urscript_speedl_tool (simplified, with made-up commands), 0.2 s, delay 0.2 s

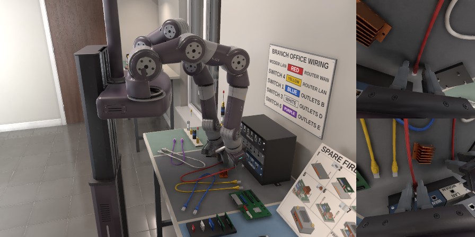R 244 667 1089, 24 90 37, -35 -27 90, 12. L 202 715 1226, 31 93 21, -57 0 82, 32. Base. Camera 735, -1 38 93, 100 2 0

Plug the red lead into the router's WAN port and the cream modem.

right: speedl(in_tool([0.000, 0.000, 0.000, 0.00, 0.00, 0.00]), a=5)
right: rq_move(255)
left: speedl(in_tool([-0.010, 0.002, 0.015, 0.00, 0.00, 0.00]), a=5)
left: rq_move(169)
set_base([0.000, 0.000, 0.00])
